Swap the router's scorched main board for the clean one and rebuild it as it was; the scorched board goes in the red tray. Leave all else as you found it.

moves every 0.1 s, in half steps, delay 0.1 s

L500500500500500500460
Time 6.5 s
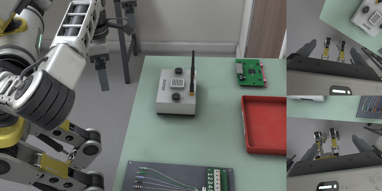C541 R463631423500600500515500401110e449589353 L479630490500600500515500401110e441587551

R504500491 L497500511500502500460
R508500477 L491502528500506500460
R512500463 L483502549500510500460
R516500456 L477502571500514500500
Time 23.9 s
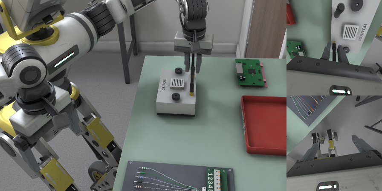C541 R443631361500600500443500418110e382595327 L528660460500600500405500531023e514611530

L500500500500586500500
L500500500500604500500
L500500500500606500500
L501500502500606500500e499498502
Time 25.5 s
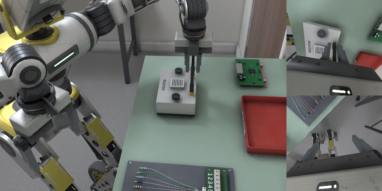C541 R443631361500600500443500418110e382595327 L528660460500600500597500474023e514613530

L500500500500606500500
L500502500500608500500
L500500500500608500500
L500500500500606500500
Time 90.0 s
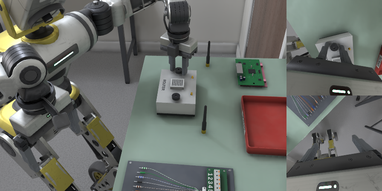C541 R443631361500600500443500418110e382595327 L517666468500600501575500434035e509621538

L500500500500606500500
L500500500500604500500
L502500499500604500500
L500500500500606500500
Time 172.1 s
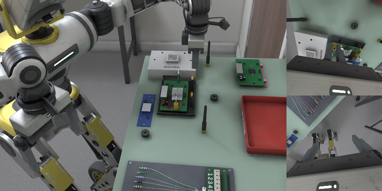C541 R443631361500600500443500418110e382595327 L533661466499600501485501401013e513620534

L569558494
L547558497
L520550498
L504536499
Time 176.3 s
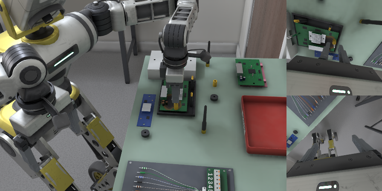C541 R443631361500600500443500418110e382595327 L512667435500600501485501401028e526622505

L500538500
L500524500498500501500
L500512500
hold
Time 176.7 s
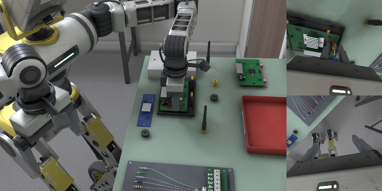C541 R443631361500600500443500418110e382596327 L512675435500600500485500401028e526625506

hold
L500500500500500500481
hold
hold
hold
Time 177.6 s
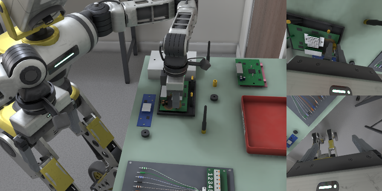C541 R443631361500600500443500418110e382596327 L513672435500600500485500401013e526624506

L500444500
L499442498
L497446490
L487472464
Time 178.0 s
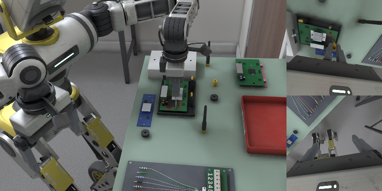C541 R443631361500600500443500418110e382596327 L512660435500600500485500401013e526619505

L479504433
L474532416
L470548411500500500500
L471556415e500518413
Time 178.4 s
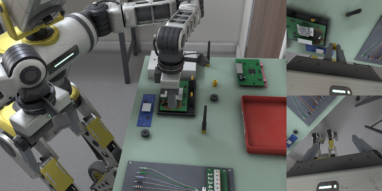C541 R443631361500600500443500418110e382596327 L507663417500600501485501401013e528620485

L476560424e495518424
L486558452
L494554481
L499538496
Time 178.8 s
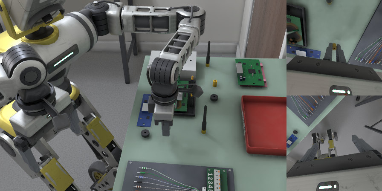C541 R443631361500600500443500418110e382595327 L503676406500600500485500401013e527624474

L500524500
L500512500
L501506502
hold
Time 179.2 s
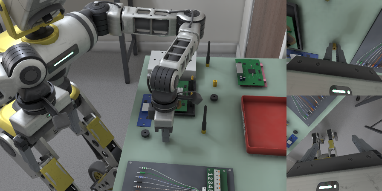C541 R443631361500600500443500418110e382595327 L503679406500600500485500401013e527626474

L500502500
hold
hold
L500502500500500500533
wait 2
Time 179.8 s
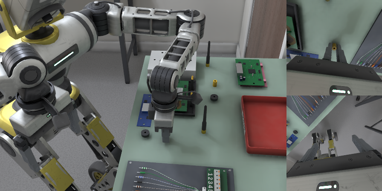C541 R443631361500600500443500418110e382595327 L503679406500600500485500401045e527626474

hold
L500488500
L500468500
L503446510
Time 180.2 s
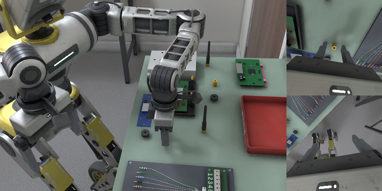C541 R443631361500600500443500418110e382595327 L503676406500600500485500401046e527625474

L508428527
L515434552
L522460581
L525480599
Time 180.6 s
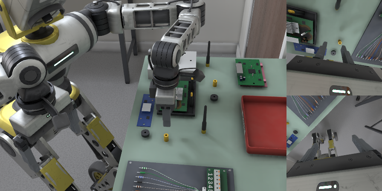C541 R443631361500600500443500418110e382595327 L505664415500600500485500401046e528620480

L526486603
L525488601
L527488599
L523490587
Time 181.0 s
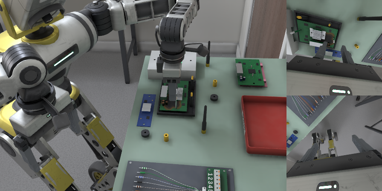C541 R443631361500600500443500418110e382595327 L511661437500600499485499401046e527619504

L518494568
L511500545
L507506525
L503508512
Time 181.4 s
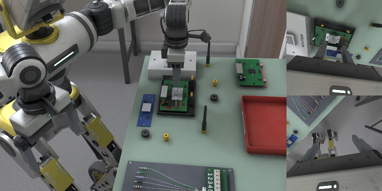C541 R443631361500600500443500418110e382595327 L515660451500600499485500401046e520620522

L501508502
hold
L500502500
hold
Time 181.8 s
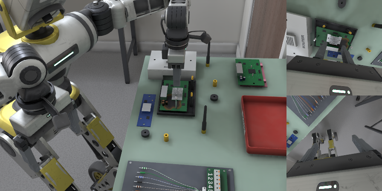C541 R443631361500600500443500418110e382595327 L515661451500600500485500401046e520620522

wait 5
L500520500
L500540500
L500550500
L500548500e497510505
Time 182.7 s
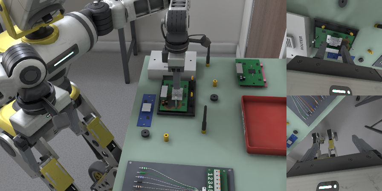C541 R443631361500600500443500418110e382595327 L515666451500600500485500401046e520622522

L500536500e498504501
L500522500
L500510500
hold
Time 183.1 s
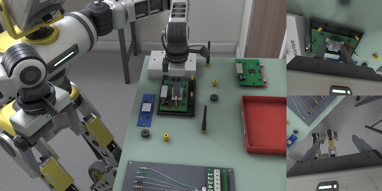C541 R443631361500600500443500418110e382595327 L515674451500600500485500401046e519624523

hold
L500500500500500500483
hold
hold
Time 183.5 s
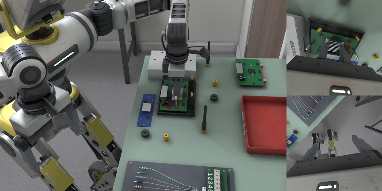C541 R443631361500600500443500418110e382595327 L515674451500600500485500401033e519624523

hold
L500498500500500500493
L500482500500500500504
L500464500
L499450498
L495446491
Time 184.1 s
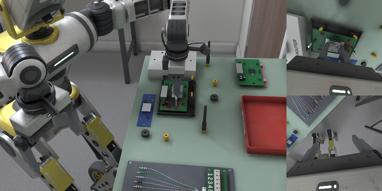C541 R443631361500600500443500418110e382595327 L515669451500600500485500401033e520622523

L484454467
L473468441
L463484421
L457498410e528484396
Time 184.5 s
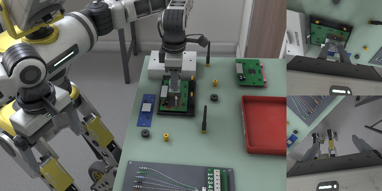C541 R443631361500600500443500418110e382595327 L511660444500600500485500401033e524619514

L457508408e520492390
L458518414e513504400
L470548440e506520434
Re500506500 L485576471e502534470
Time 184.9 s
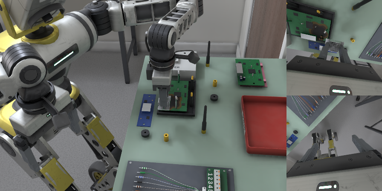C541 R443631361500600500443500418110e382595327 L502662425500600500485501401033e528618491

L495572491
L499552498
L500532500500500500500
L501520502
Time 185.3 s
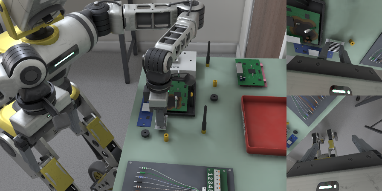C541 R443631361500600500443500418110e382595327 L500677421500600500485500401033e528626487

L500512500
L502506499
hold
hold
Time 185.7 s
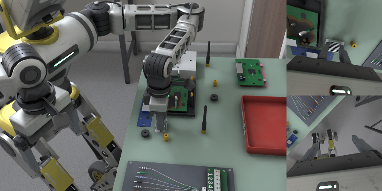C541 R443631361500600500443500418110e382595327 L500679421500600500485500401033e528626487

hold
L500502500500500500513
hold
hold
hold
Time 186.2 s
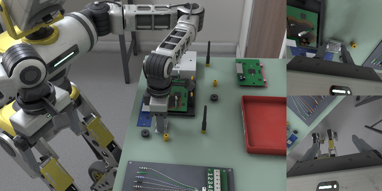C541 R443631361500600500443500418110e382595327 L500679421500600500485500401046e528626487

L500488500
L500470500
L501450510500486500500
L502436529501462502500
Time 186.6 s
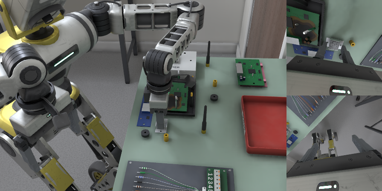C541 R443631361500600500443500418110e382595327 L500673422500600500489500401046e528624488

L506440548501438502500
L508462564500418500500
L509478572500406500500e487482579
L509482574502402499500
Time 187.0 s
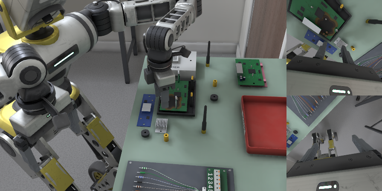C541 R443631361500600500443500418110e382595327 L502664433500600500537500407046e528620497

L509484572502402501500
L507486569501406502500
L507490558500420500500
L505496540500438500500
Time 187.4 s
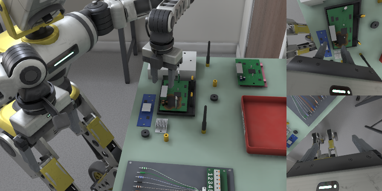C541 R443631361500600500443500418110e382595327 L504660450500600499592500461046e522618519

L503502524500458500500
L501504512502476499500
L501506504502486499500
L500506500500492500500
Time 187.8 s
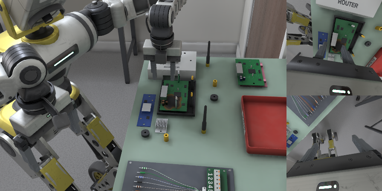C541 R443631361500600500443500418110e382595327 L504661453500600500598500482046e520618523

L500504500500496500500
hold
hold
hold
hold
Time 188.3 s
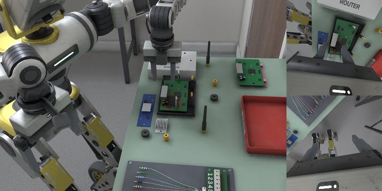C541 R443631361500600500443500418110e382595327 L504661453500600500599500485046e520618523

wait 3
L500514500500500500488
L500530500
L500544500
L500550500e497510505
